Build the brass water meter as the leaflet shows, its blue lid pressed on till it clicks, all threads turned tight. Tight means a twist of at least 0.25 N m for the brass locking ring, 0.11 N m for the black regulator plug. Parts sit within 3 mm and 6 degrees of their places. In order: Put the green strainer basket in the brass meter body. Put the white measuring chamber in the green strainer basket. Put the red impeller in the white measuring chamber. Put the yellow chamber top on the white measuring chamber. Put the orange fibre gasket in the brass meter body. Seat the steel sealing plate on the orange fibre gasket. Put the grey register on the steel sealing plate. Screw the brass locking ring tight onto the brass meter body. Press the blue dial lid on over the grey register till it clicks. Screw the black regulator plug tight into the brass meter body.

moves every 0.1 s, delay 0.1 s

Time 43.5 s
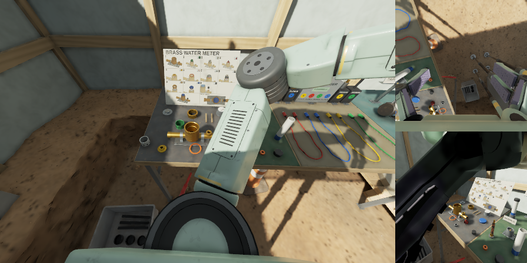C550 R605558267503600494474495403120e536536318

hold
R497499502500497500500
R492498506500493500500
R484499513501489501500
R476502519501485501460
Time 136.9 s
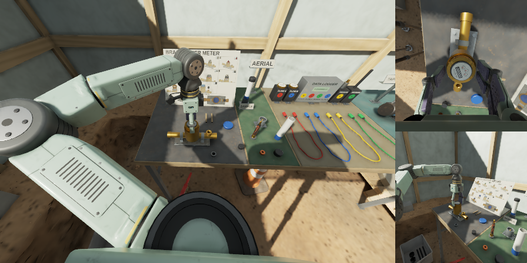C550 R494600346500600500492500600067e426545286

hold
R500500500
hold
hold
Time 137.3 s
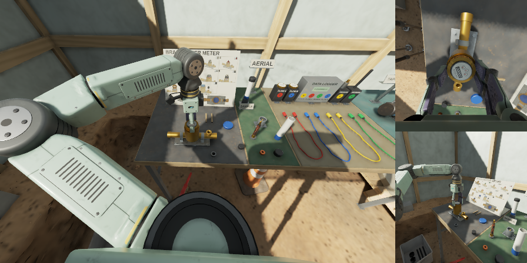C550 R493600346500600500492500600058e426545286

hold
R500500500500502500493
R500500500500514500504
R500500500500528500500
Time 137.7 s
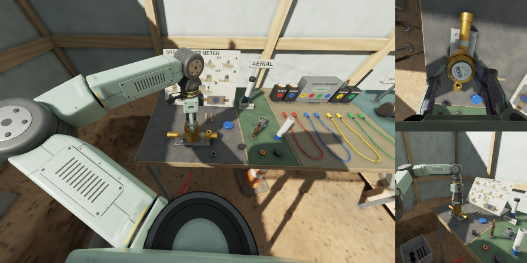C550 R493600346500600500492500600057e426545286

R500500500500544500500
R500500500500553500500
R500500500500559500500e498524510
R501500500500558500500e499513506
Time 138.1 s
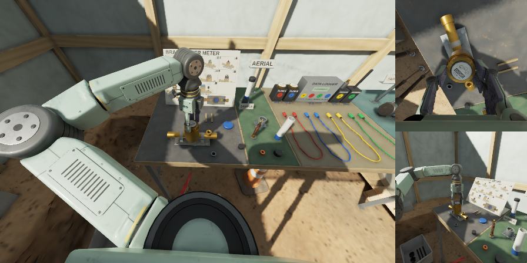C550 R493600346500600500546500589057e424550288

R501500500500560500500e501503503
R501500500500559500500
R501500500500559500500e501500501
R501500500500560500500
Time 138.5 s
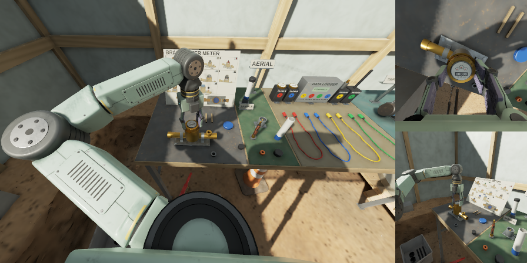C550 R493601346500600500596500528057e424555290

R501500500500559500500e501497500
R501500500500560501500e501496500
R501500500500559501500e501498501
R501500500500558500500e501497500
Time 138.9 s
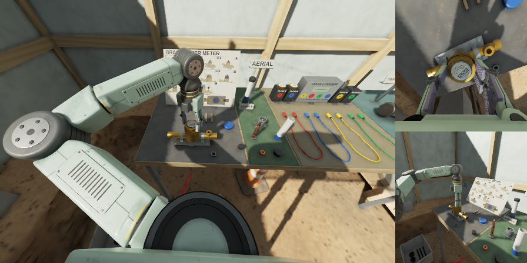C550 R493601346500600500578500438057e424555290

R501500500500559500500
R501500500500560500500e501497500
R501500500500559500500e500500500
R501500500500558500500e500502501
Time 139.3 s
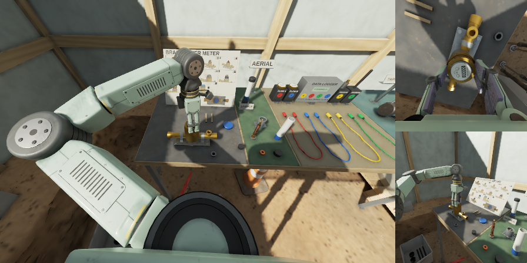C550 R494601346500600500518500402057e424555290

R501500499500550500500e500500500
R501500500500541500500e500496499
R500500500500525500500
hold
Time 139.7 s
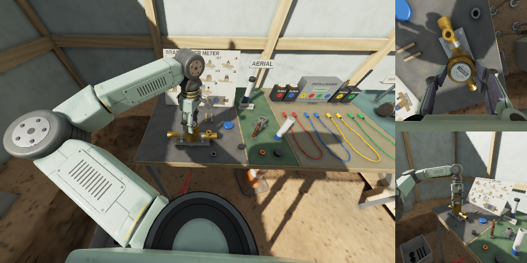C550 R494601346500600500452500412058e424554290

hold
hold
R501500500500515500490
R501500500500528500500e499503500
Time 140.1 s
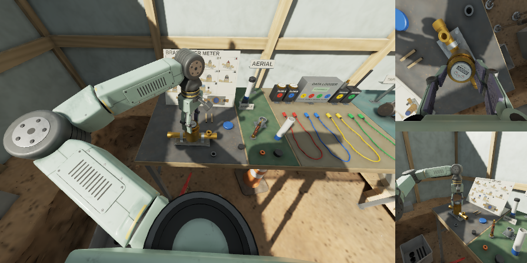C550 R494601346500600500444500417057e424554290

R500500500500523500500
hold
R500500501500505500500
hold
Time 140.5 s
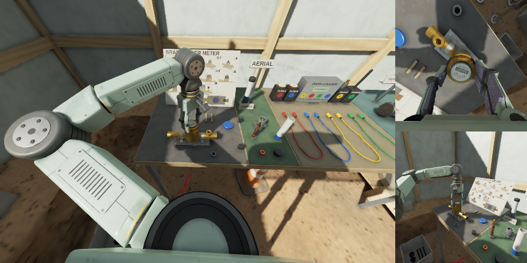C550 R494601346500600500427500432058e424554290

hold
hold
R501500500500503500510
hold
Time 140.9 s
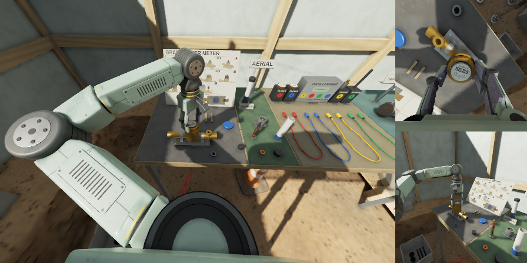C550 R494601346500600500426500433058e424555290

hold
hold
hold
hold
